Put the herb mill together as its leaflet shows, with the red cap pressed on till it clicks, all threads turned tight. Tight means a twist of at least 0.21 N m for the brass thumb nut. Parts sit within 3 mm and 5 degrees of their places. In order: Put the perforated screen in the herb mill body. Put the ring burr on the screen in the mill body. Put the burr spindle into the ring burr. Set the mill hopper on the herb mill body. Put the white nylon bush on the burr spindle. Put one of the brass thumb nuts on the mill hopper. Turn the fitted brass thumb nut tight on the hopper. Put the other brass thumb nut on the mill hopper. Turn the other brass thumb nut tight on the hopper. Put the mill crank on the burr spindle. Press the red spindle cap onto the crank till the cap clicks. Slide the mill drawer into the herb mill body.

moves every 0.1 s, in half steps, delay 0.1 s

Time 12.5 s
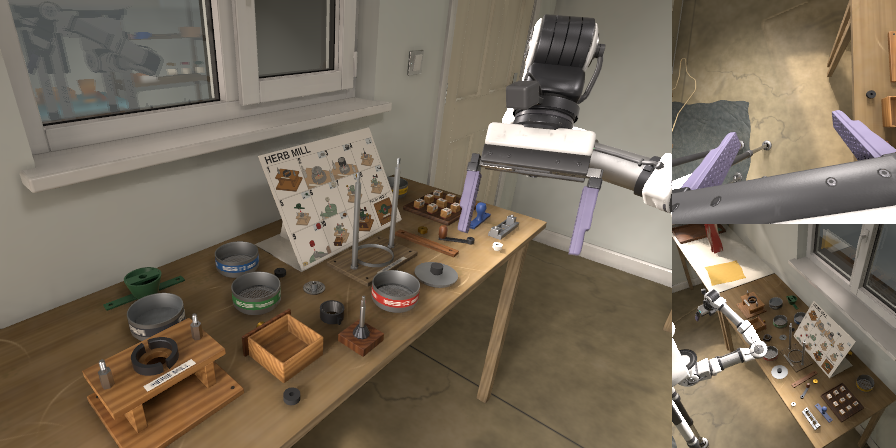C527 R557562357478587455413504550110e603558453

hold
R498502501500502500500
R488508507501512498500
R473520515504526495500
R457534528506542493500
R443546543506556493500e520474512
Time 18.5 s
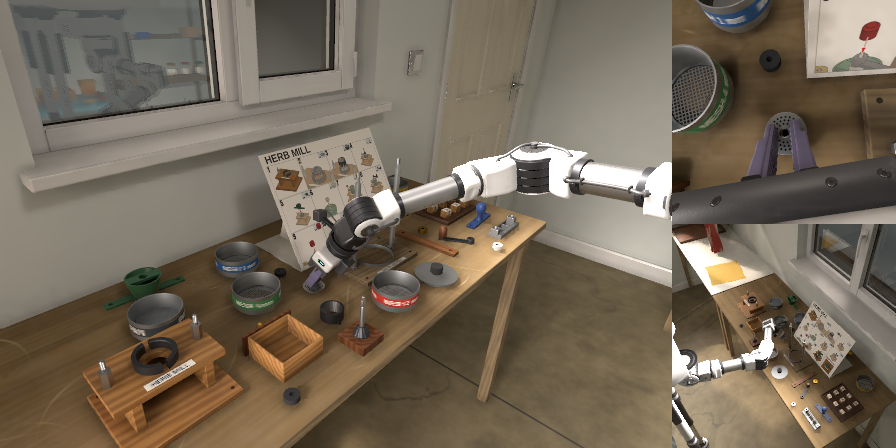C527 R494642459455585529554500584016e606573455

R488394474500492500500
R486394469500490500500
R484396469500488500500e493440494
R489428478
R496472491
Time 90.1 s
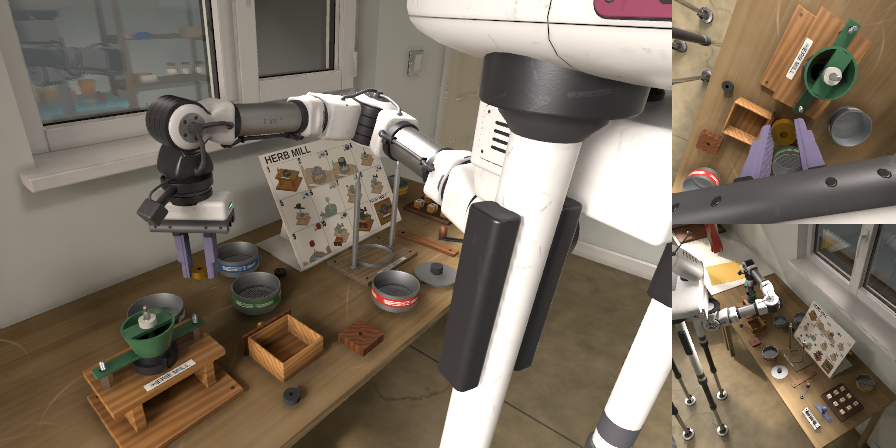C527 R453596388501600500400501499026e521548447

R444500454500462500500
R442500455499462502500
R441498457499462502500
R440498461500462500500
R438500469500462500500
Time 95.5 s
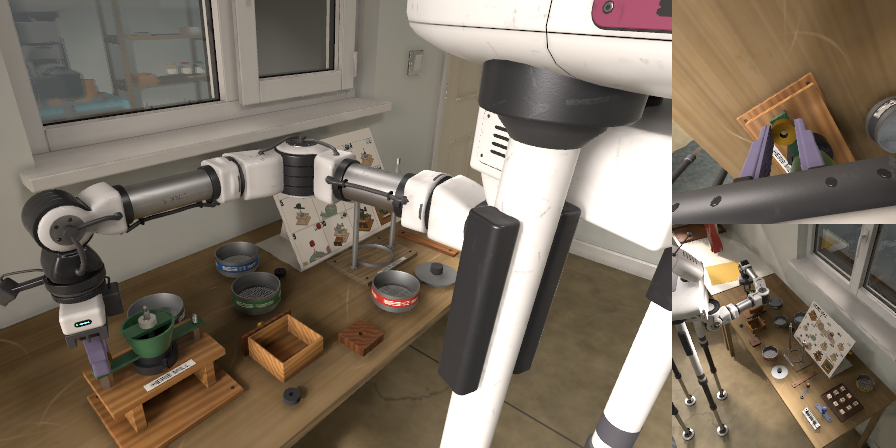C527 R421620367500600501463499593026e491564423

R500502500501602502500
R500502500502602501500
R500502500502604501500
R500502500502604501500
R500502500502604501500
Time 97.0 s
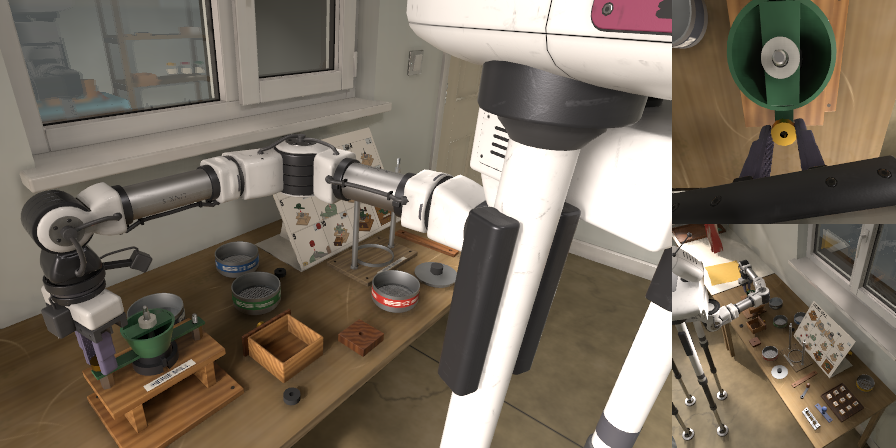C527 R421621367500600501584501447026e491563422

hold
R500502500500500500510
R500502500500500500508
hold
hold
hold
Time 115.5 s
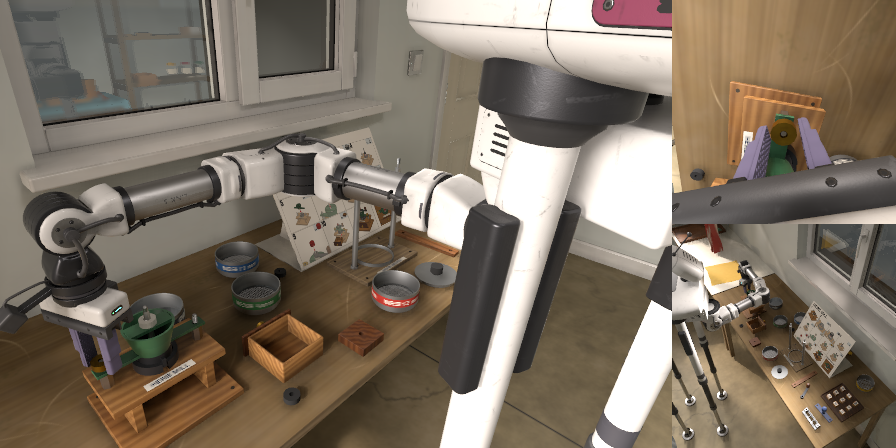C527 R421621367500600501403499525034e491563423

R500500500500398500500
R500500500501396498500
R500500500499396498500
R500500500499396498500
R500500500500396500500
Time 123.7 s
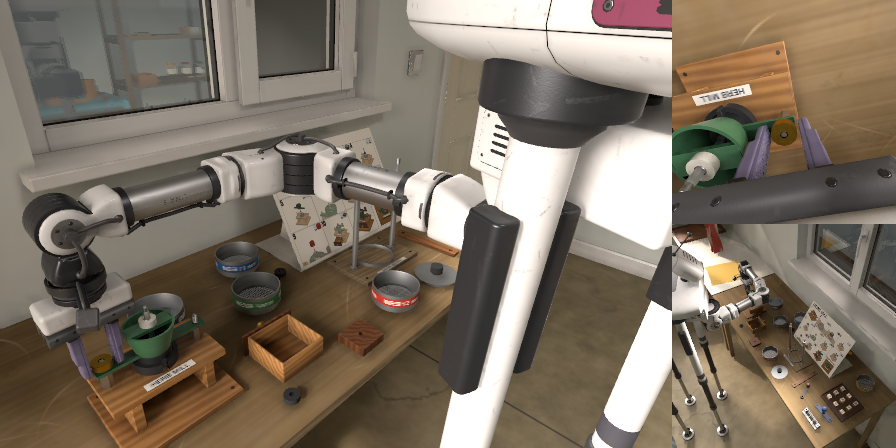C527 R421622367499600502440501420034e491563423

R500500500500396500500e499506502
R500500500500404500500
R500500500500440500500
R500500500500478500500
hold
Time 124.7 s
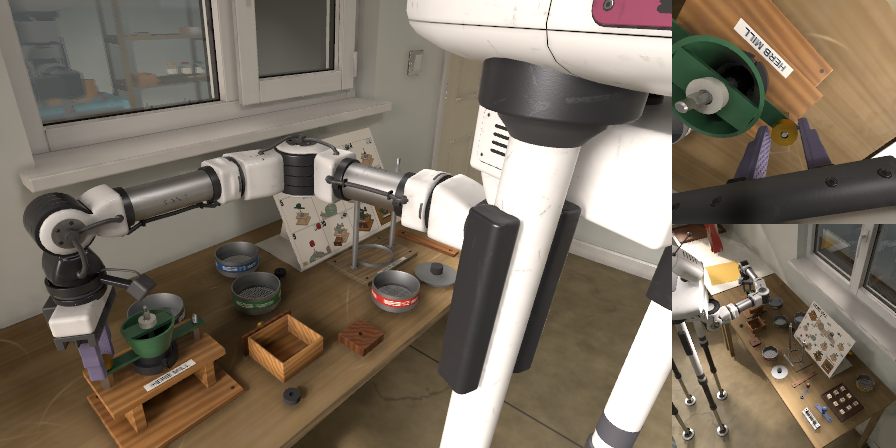C527 R421621367499600501521501402034e491563423

hold
hold
R500500500500508500500
R500500500500546500500
R500500500500586500500
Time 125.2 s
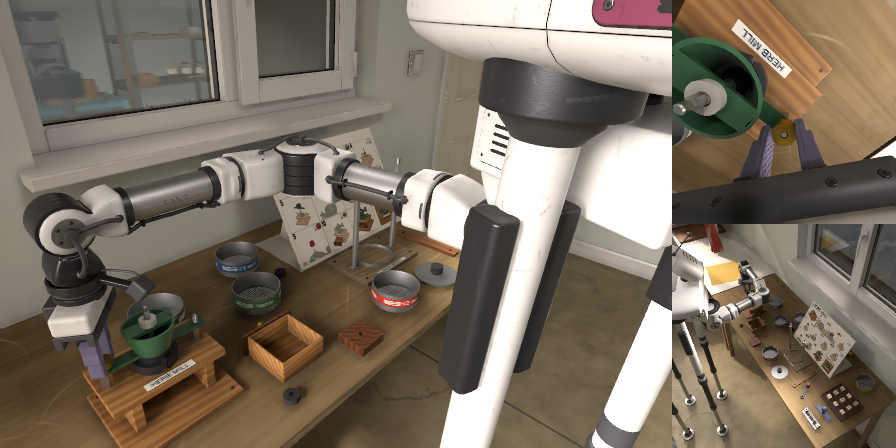C527 R421621367500600501514501401026e491563423

R500500500500604500500
R500500500502608501500
R500500500501608502500e498504499
R500500500501608502500
R500500500500608500500
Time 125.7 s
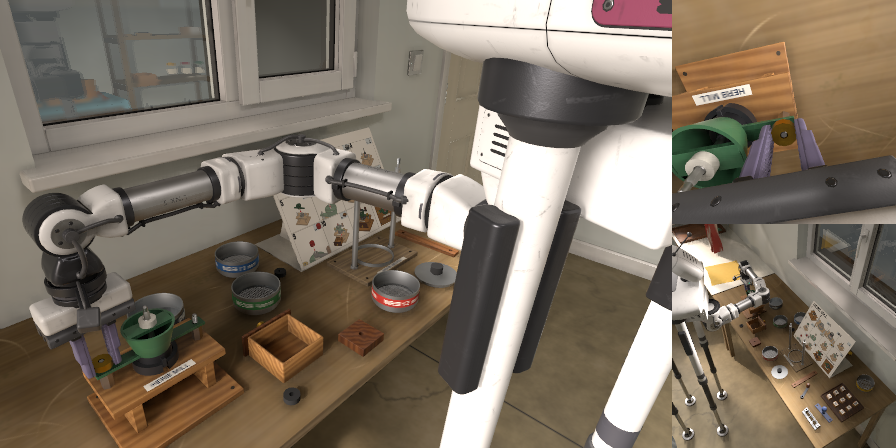C527 R421622367500600501426501433026e491563423

R500500500500608500500
R500500500501610502500
R500500500501610502500
R500500500501608502500
R500500500501608502500
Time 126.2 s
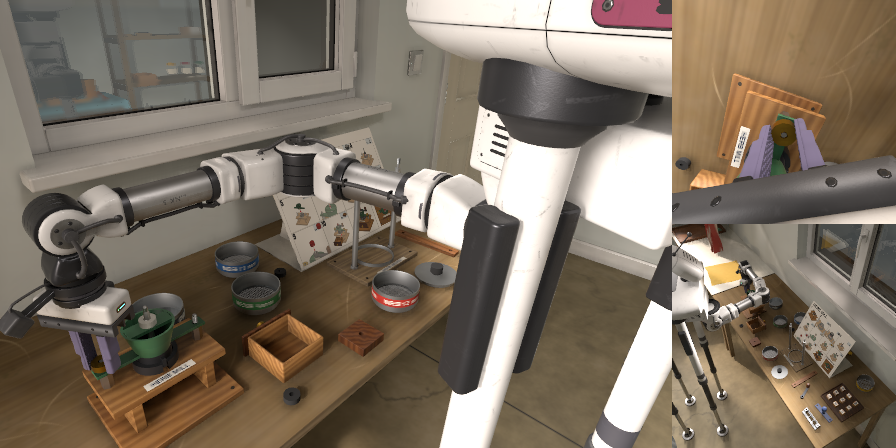C527 R421622367500600501404500529026e491563423

R500500500501608502500
R500500500501608502500
R500500500501608502500
R500500500501608502500
R500500500502610501500
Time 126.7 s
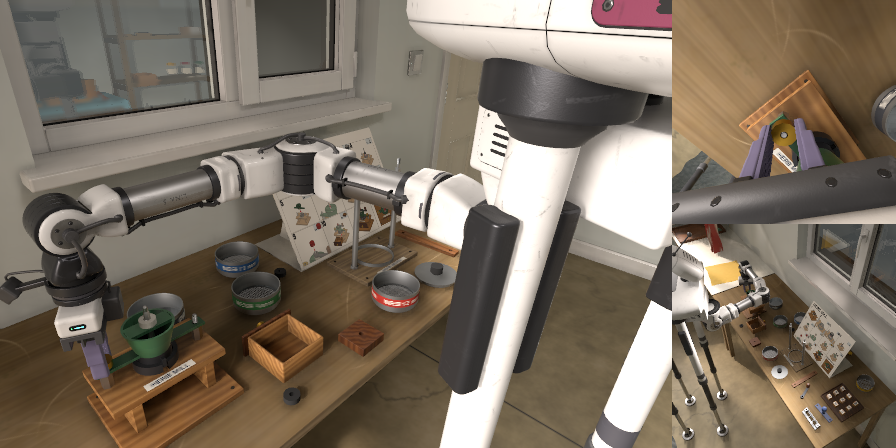C527 R421622367500600501475499597026e491563423

R500500500502610501500
R500500500502608501500
R500500500502608501500
R500500500502608501500
R500500500502608501500
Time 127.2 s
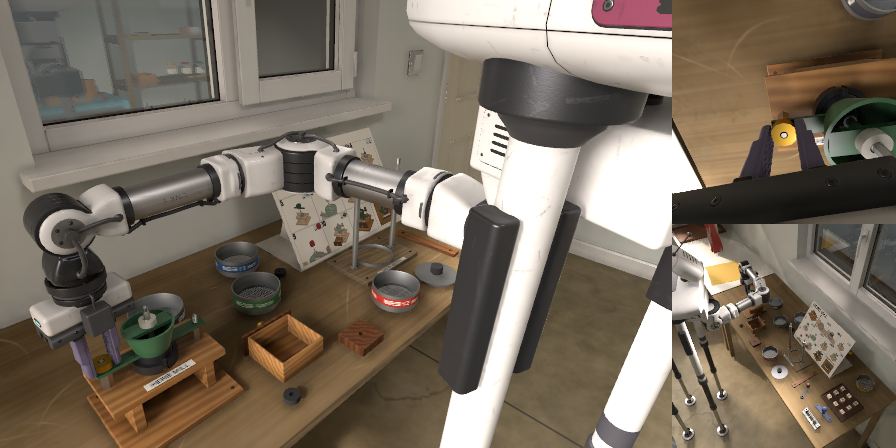C527 R421622367500600501570500572026e491562423

R500500500502610501500
R500500500502604501500
R500500500500568500500
hold
R499500502500506500500
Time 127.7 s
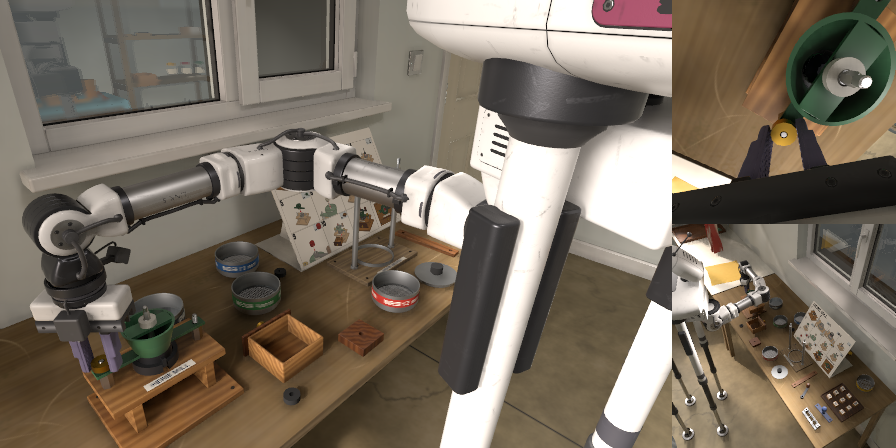C527 R421622367500600501600500502028e491561422

hold
R500500500500502500510
R500500500500502500507
hold
hold
R500500500500492500500
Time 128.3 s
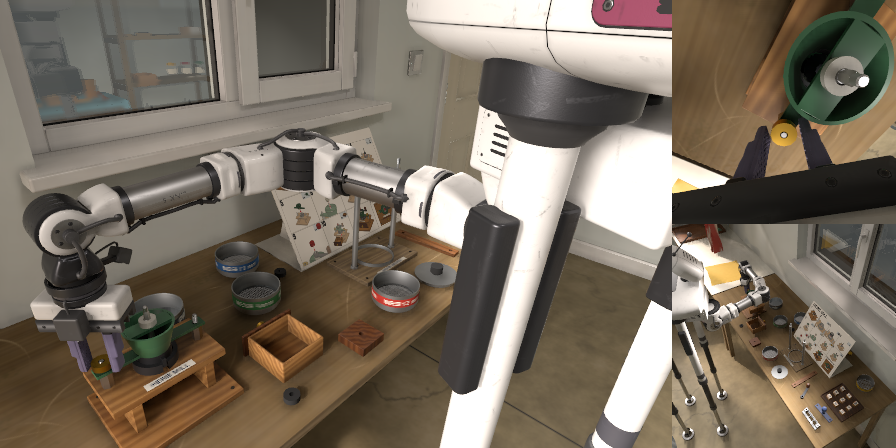C527 R421622367500600501600500500035e491561423

R500498500500454500500
R500496500500420500500
R500496500500440500500
R500500500500478500500
hold
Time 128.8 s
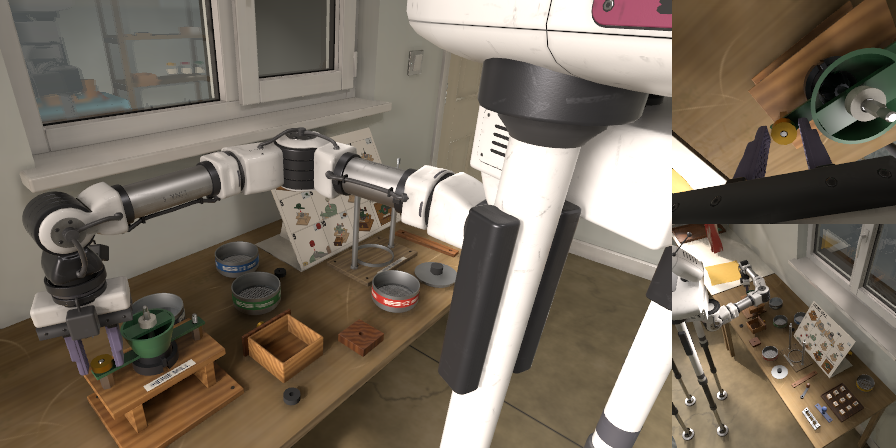C527 R421621367499600501591500540035e491560423

R500500500
R500494500
R502464501e501518504
R510434501498498501500
R538434504495494505500
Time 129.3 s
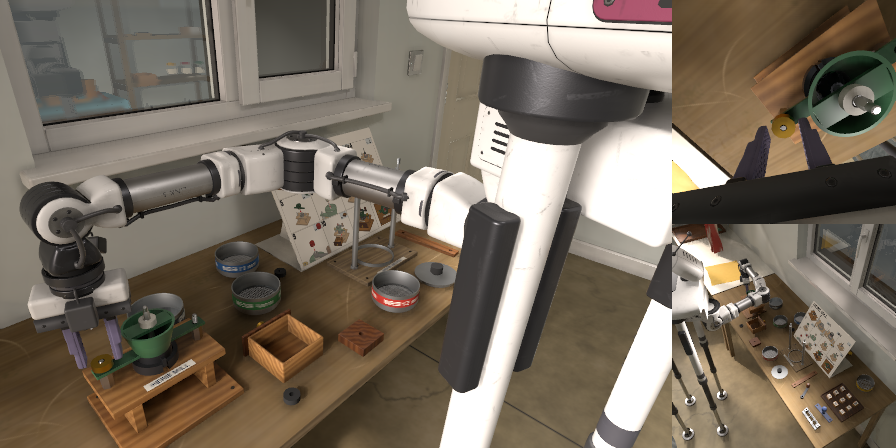C527 R421616367499600501591500541035e491562423

R570448509492490506500
R585462517492488508500
R586474525492488508500
R580482540491488510500
R567484558491488510500
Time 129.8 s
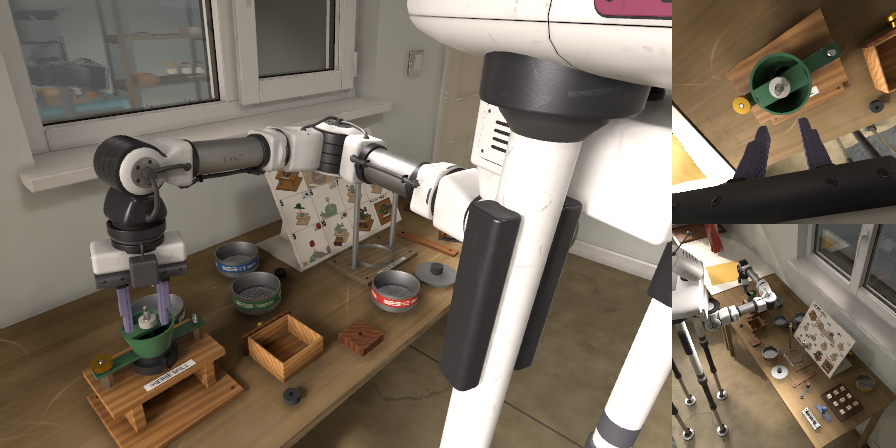C527 R441605371492599494586510549035e505559437

R548480575493490511500e589522555
R529474585493490511500e585518546
R512474584495490509500e572514534
R502476577497490510500e558510524
R499482566498492508500
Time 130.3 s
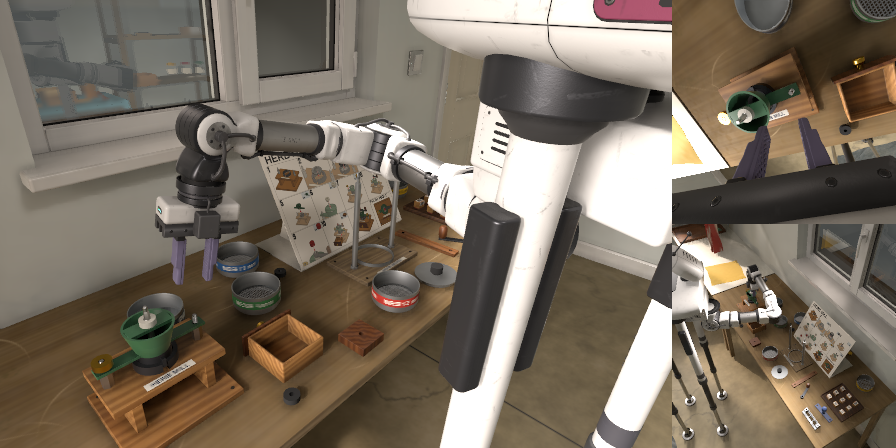C527 R450598392483598487579522557035e528563451

R496486553498494508500
R498492529
R499498510
hold
hold
hold
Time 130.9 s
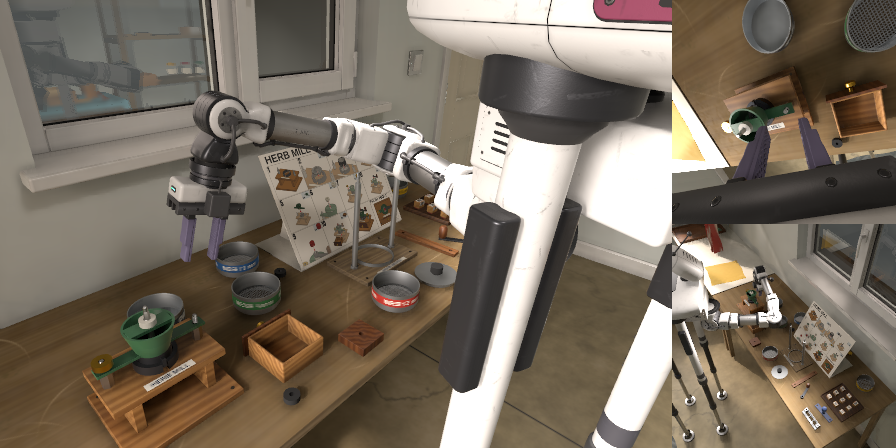C527 R450596401479597485576526559035e536565454

B500498500
B500496501
B501494502
B502491503
B503488504
B503486505
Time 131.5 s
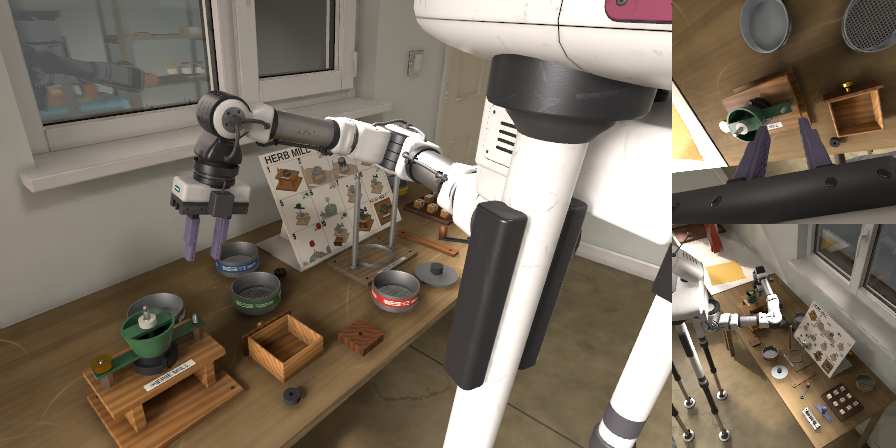C527 R451596402479597485576526560035e538565455

B503483506
B504481507
B505478507
B505476508
B505474509
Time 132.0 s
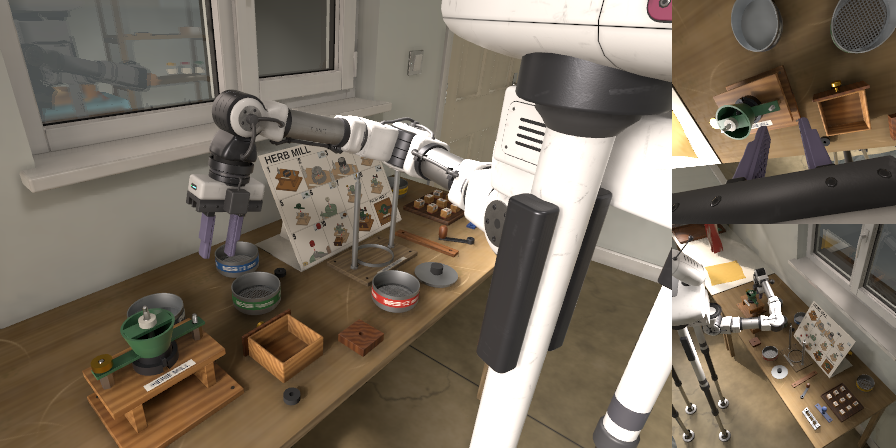C527 R457596405480597484575526562035e542565460

B506472509
B506470510
B506468511
B507466511
B508464511
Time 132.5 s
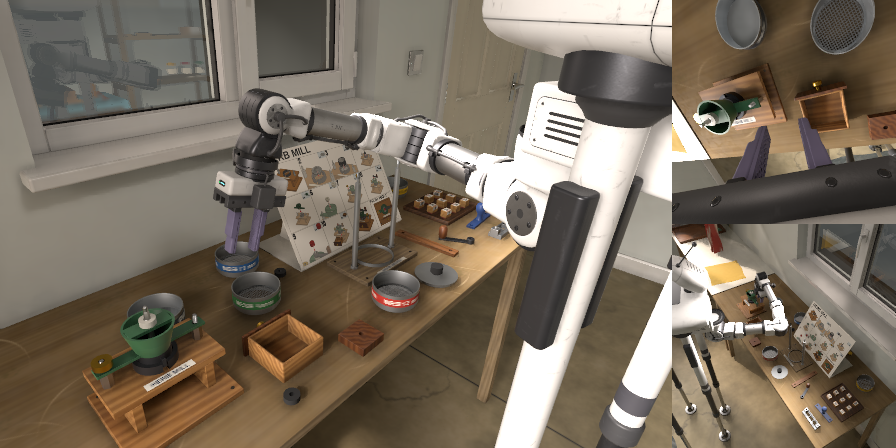C527 R467596409480597484572526564035e550565468

B508462512
B508461513
B508460514
B509459514
B509458514
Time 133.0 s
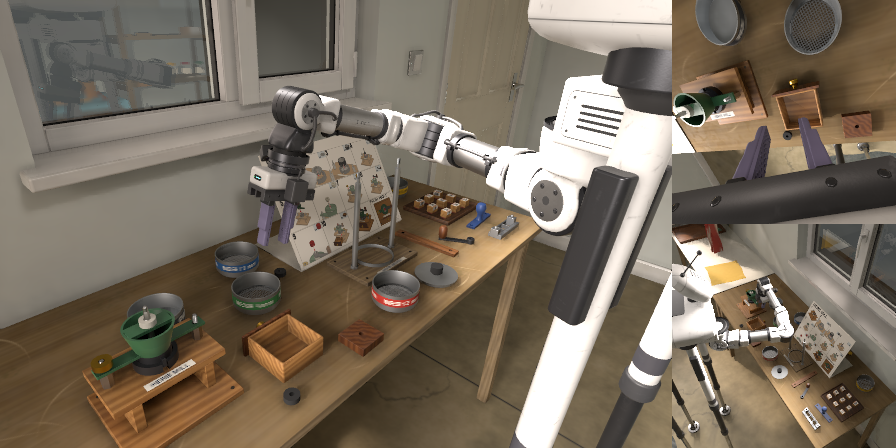C527 R480596416481597483569526568035e559565479

B509457514
B509456515
B509455515
B510455515
B510455515
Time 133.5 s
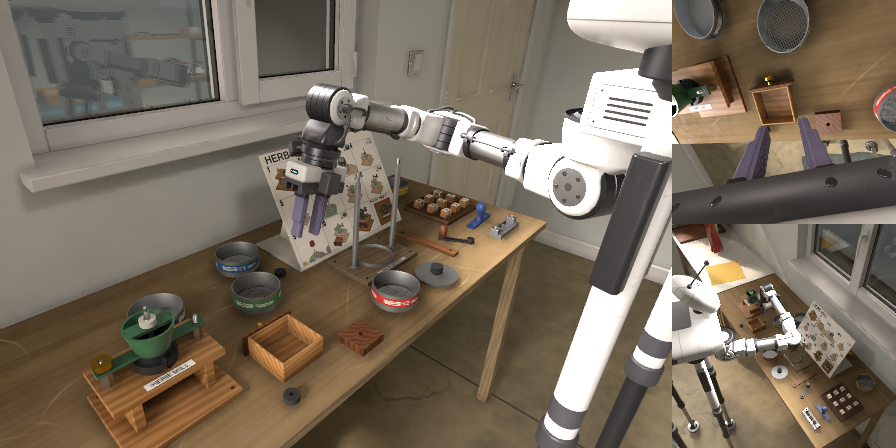C527 R494596425482597482565526571035e570565491

B510454515
B509454515
B509455515
B509455515
B510456515
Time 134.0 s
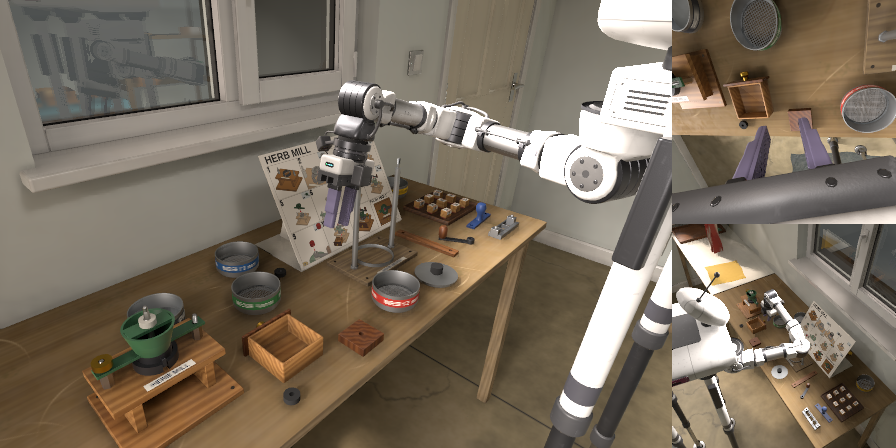C527 R508596435483597481561526575035e580565506

B509456514
B509457514
B509458514
B509459514
B508460513
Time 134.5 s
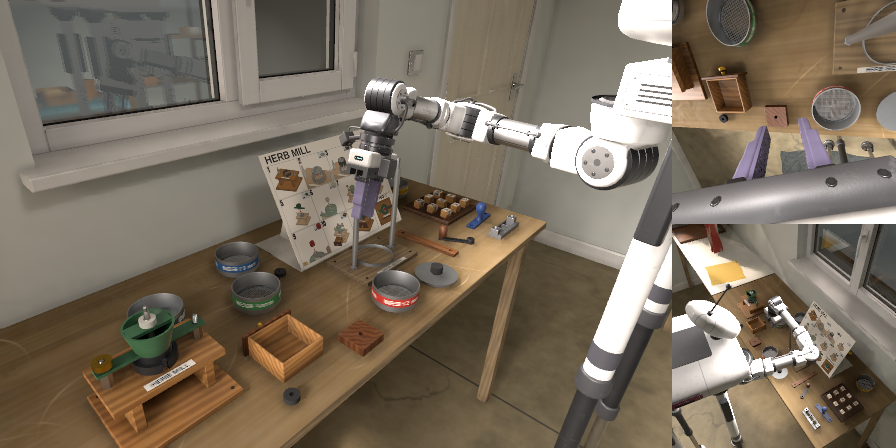C527 R520596445484597480557526578035e589565520

B508462513
B508463512
B507465512
R500500500 B507467511
B506468510
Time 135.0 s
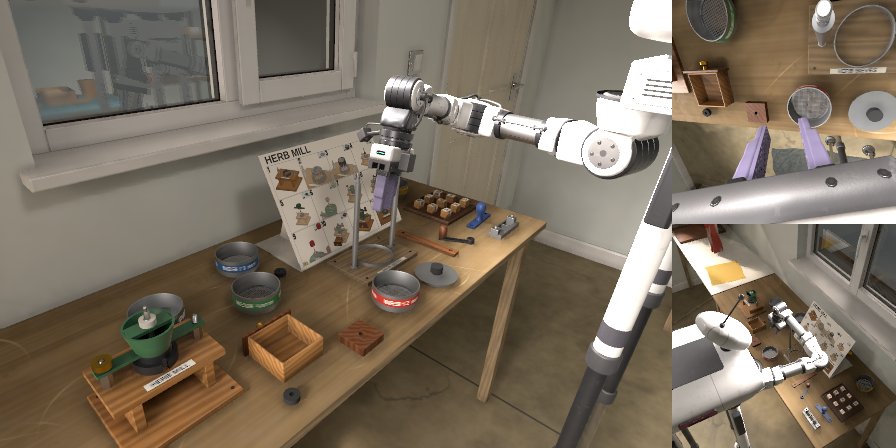C527 R531596454485597479553526581035e596565532

B506470510
B506472509
B505475509
B505477508
B504479507
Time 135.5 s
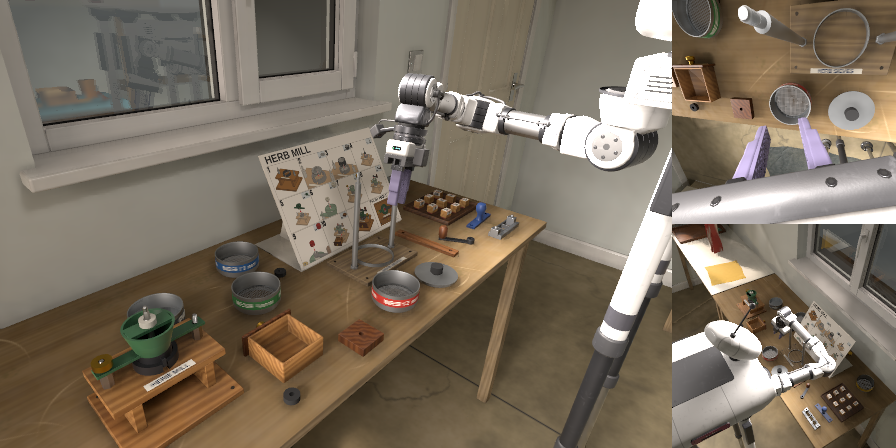C527 R539596462486597478550526583035e601565542

B504482506
B503484505
B503487504
B502489504
B502492503
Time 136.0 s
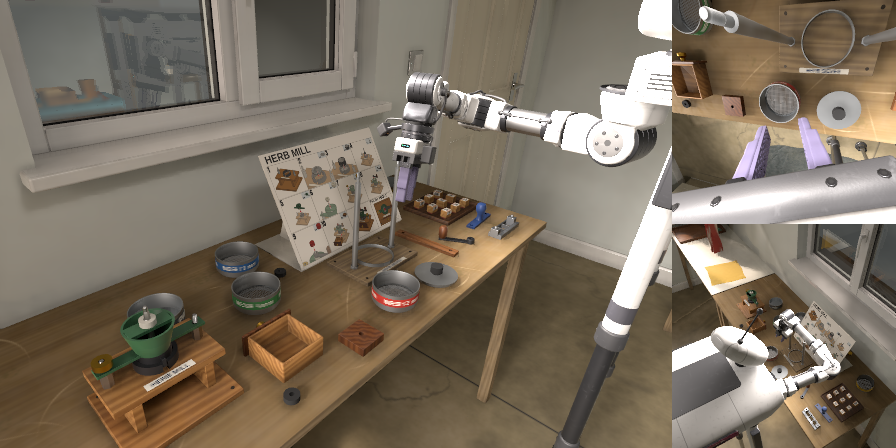C527 R544596466486597478548526584035e603565548

B501494502
hold
hold
hold
hold
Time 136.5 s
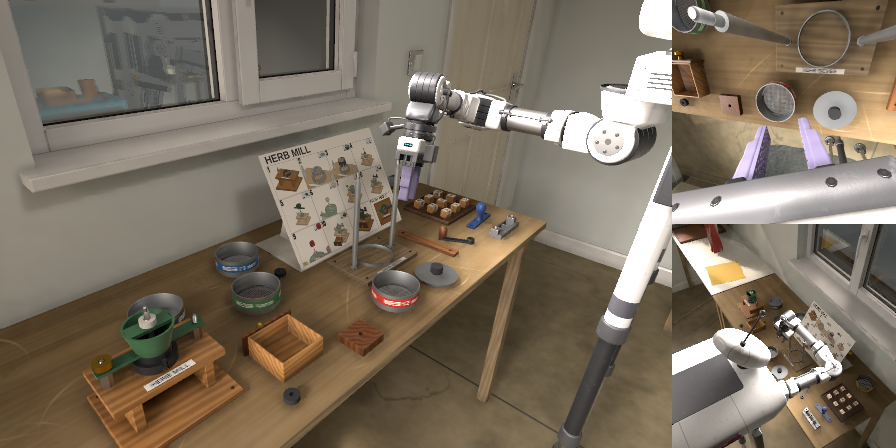C527 R545596467486597478548526584035e604565550

hold
hold
hold
Re524386511
R501500498e532352511
Re525398500
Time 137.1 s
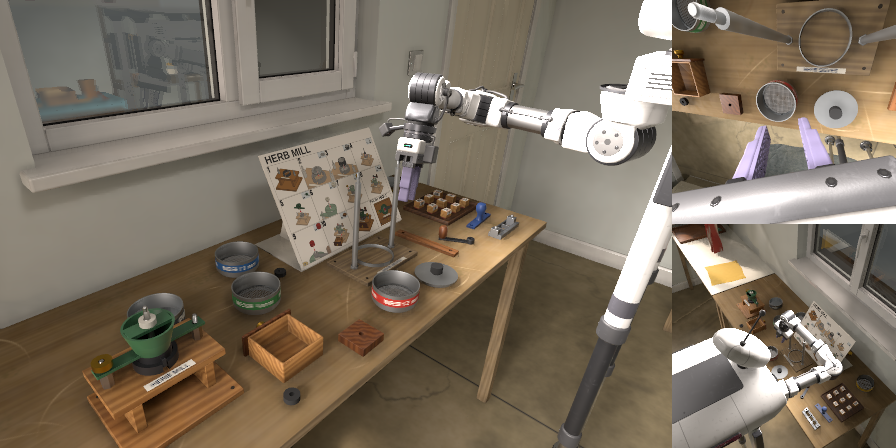C527 R545596467487597478547526584035e606556551

hold
hold
hold
hold
hold
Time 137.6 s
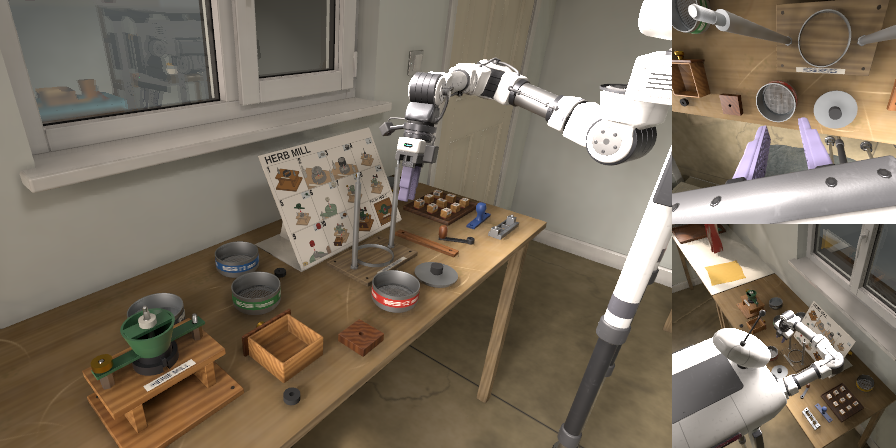C527 R545596467486597478548526584035e609543551

R523504531496494505500
R545508562494490513500
R557510580493490517500
R557512582493488517500
R556514584494488515500
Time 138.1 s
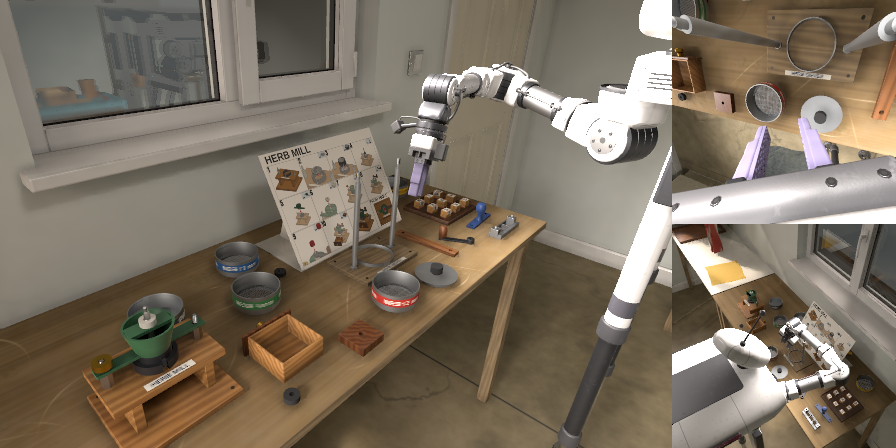C527 R553597478480594474541532586035e624548561

R554512585495488517500
R551512586497490518500
R546512589497490518500
R543514593499490520500
R541514594499490520500
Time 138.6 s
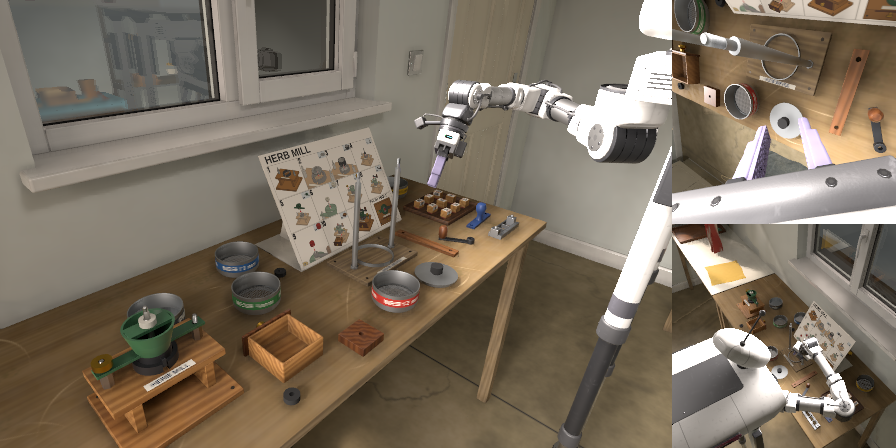C527 R567601502468589467525541588035e660561571

R535514594501490521500
R530514597502490521500e597562472
R521514599505492520500e576560471
R514516601505492520500e560554471
R501520602506492522500
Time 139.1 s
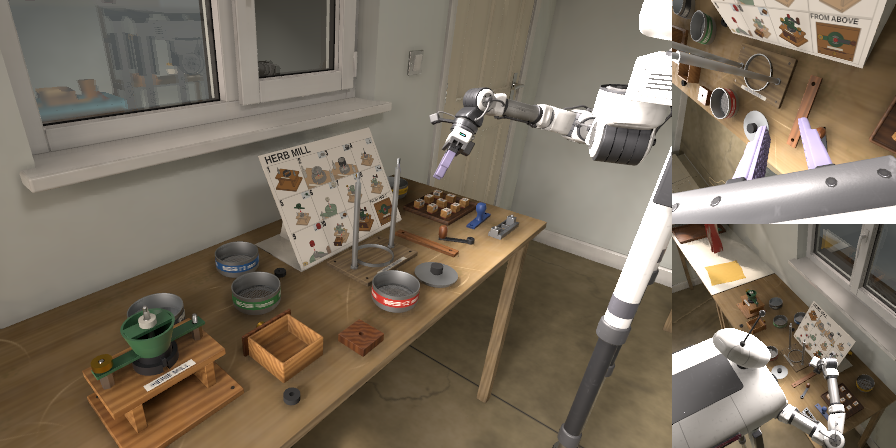C527 R577605528454581465508544590035e690579565

R489522603506494522500
R475524599508494523500
R464526596510494523500
R451528588513496522500
R440528583513496522500
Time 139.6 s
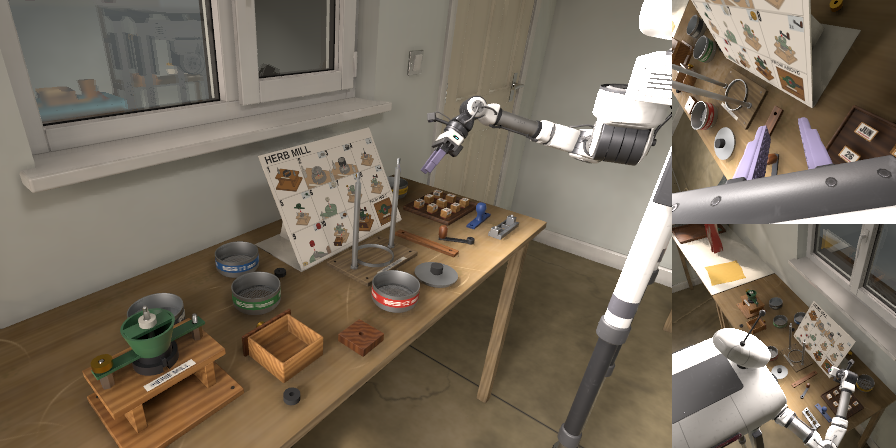C527 R573611556439572466493538592035e694591560

R433528579513496522500
R429528578515498523500
R426528575517498523500
R424530573517498523500
R422530568518500524500
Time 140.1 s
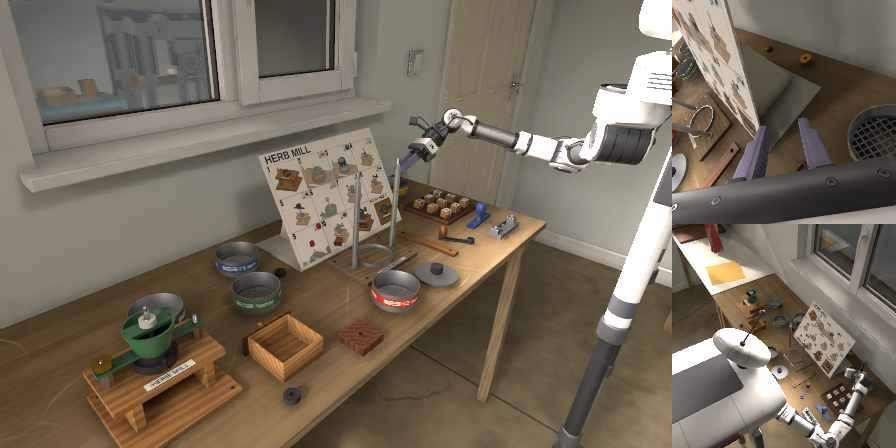C527 R555618578427562472483523596035e680599561

R417528562519502522500
R414526551519502520500
R415522537518502519500
R428516522513502514500
R444510510
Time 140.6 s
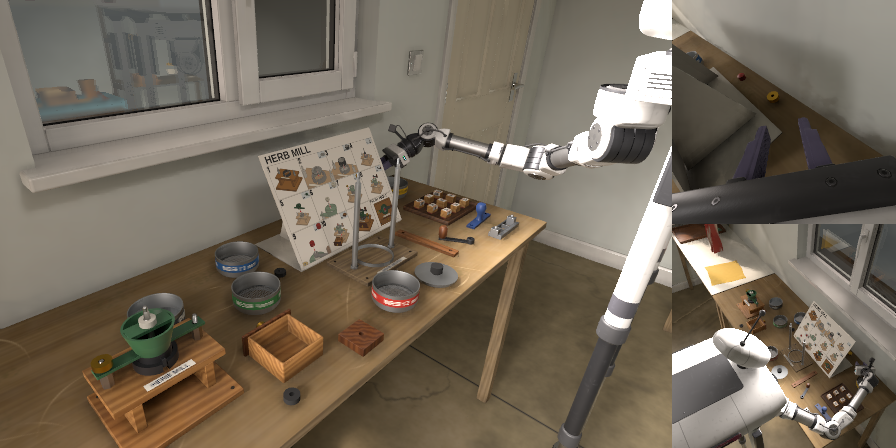C527 R533626594416550481480503598035e661604561

R464502503
R484500500
hold
hold
R479512480501498498504
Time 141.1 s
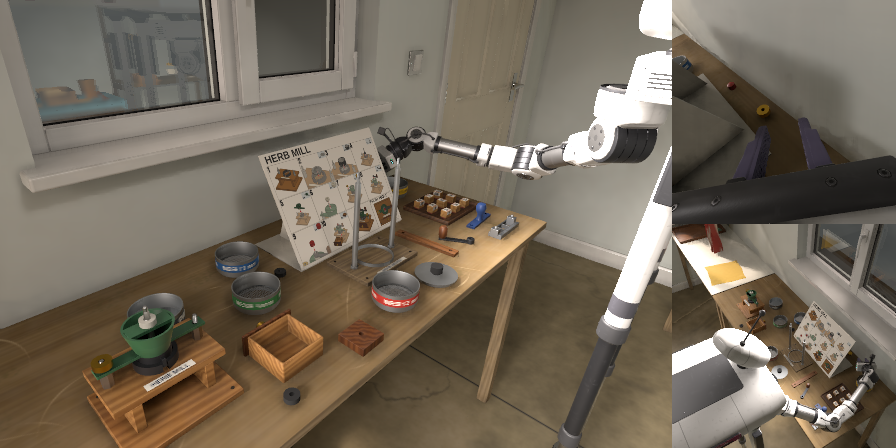C527 R525627595414549482480500598035e653604560

R457526459502494494500
R441536449502492492500
R439538448502492492500
R441540451502492492500
R445542460504492493500
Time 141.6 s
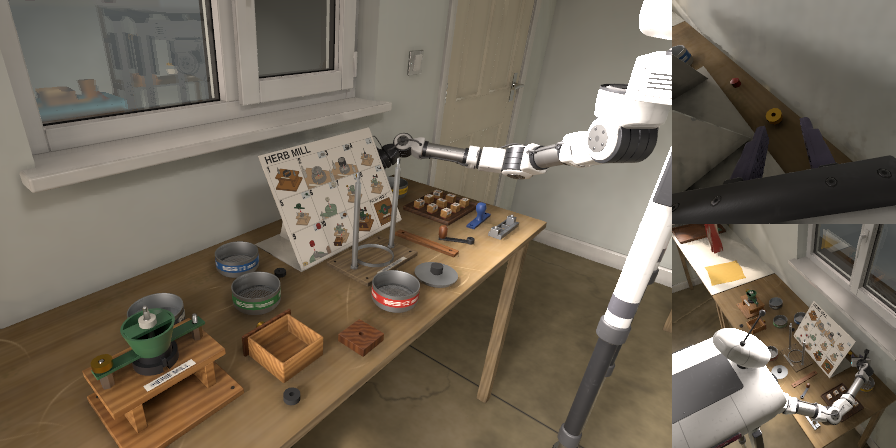C527 R514634585418553479475500597039e643603559

R454540471504494493500
R464536480502496494500
R475530487
R483524493
R490514497
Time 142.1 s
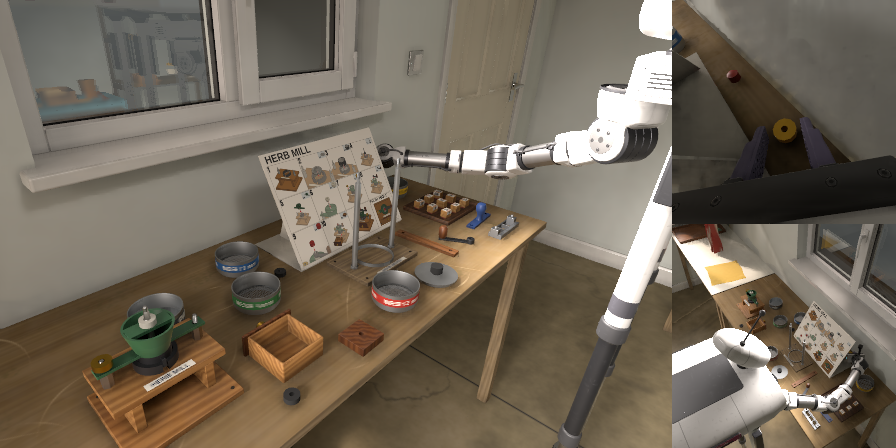C527 R502644578422558475470500595039e629603555

R494506498
hold
R500500500
hold
hold
R500500500500500500461
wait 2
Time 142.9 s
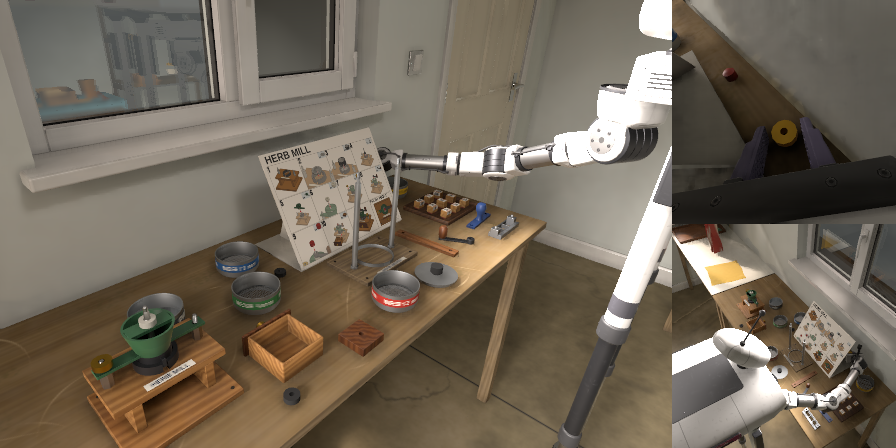C527 R501646577422558476470500595039e628603554

hold
hold
hold
R502496501
R511480505
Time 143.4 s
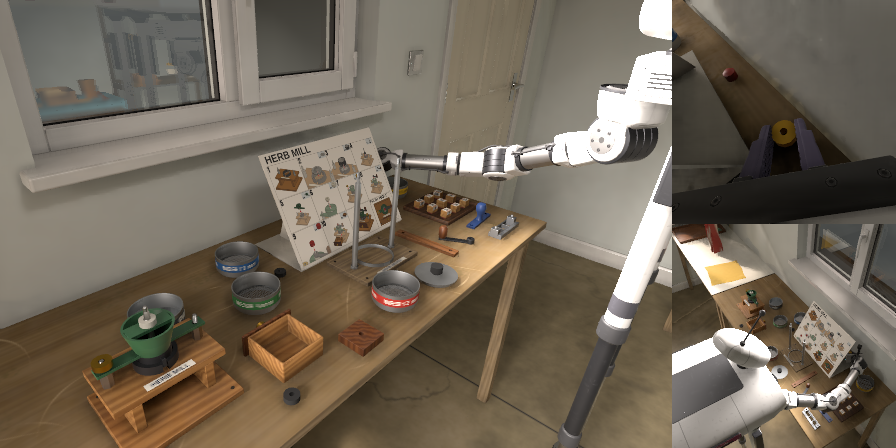C527 R501646577422558476470500595026e628603554

R524460513
R544450522
R560450531
R574454539
R583456545
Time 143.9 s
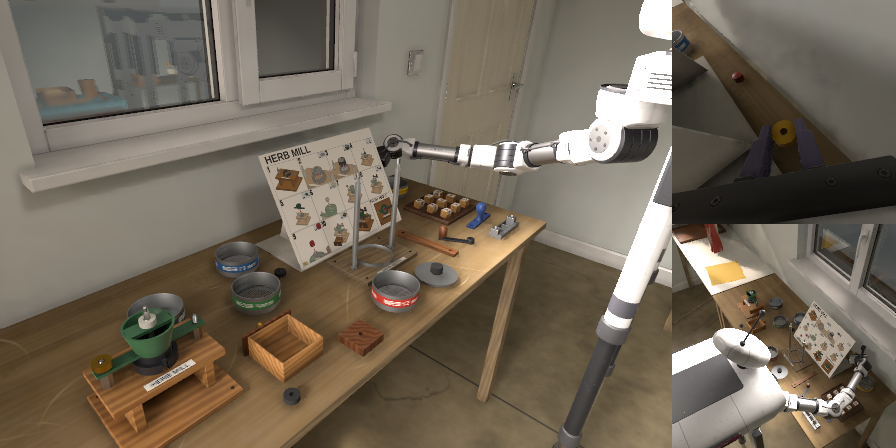C527 R512635583422558476471500596026e638601559

R588456543
R589454532
R588448511501502498500
R586442488501502496500
R583440469502502494500e584490502
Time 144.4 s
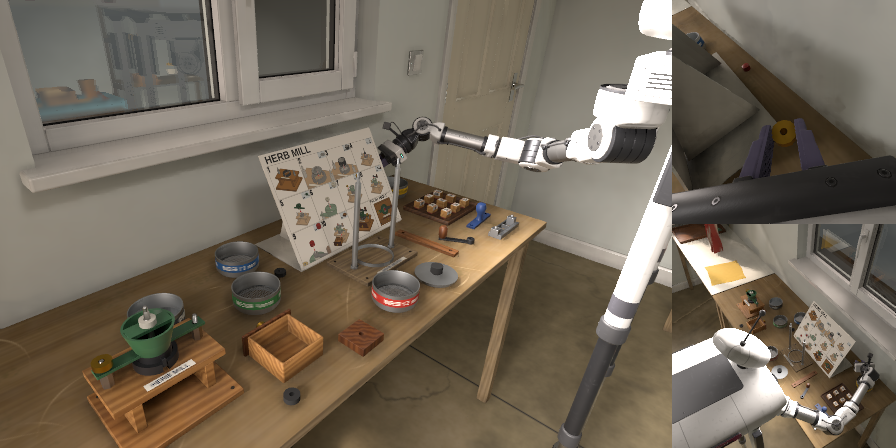C527 R536623590422559477472500596026e659599563

R576438456502504494500
R565432451502504494500
R556428447502502494500
R549422443500502494500
R542420443500504494500
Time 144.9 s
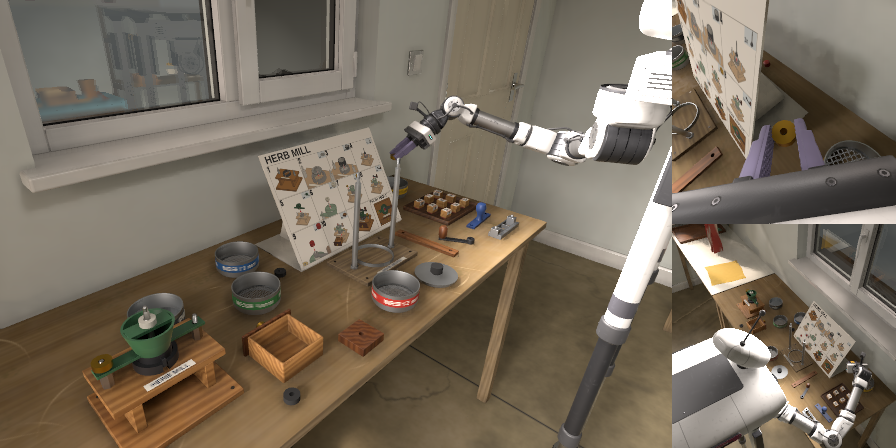C527 R554605577425563481475499597026e680593564

R539418442502504494500
R535414441501504496500
R530414442499502496500
R525416445500502494500
R522424448501502496500
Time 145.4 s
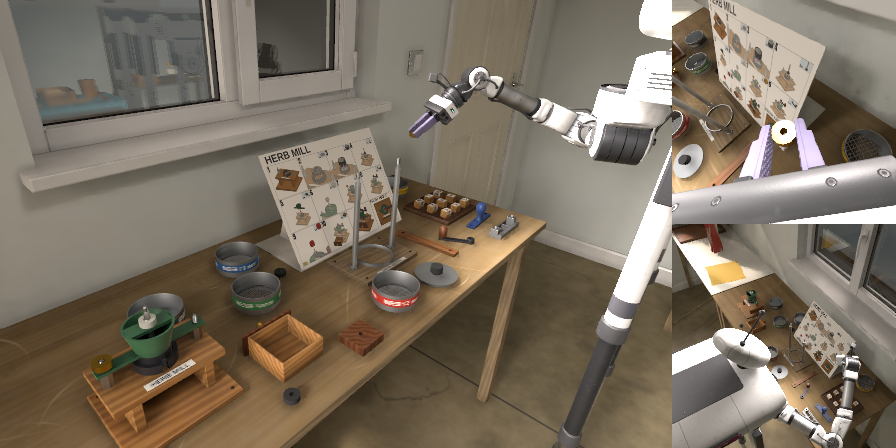C527 R564582562427567485479500598026e689579565

R516436455501502498500
R509462475
hold
hold
R500500500
